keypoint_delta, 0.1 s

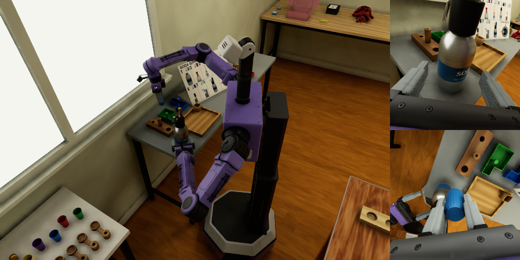R -241 928 1279, 7 100 3, -5 -2 100, 33. L -128 1130 1134, -14 26 96, 99 0 15, 94. Base. Camera 1253, -3 68 73, 100 5 0

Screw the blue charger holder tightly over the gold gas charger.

R559464492504498533491501463 L500500501 B500500500
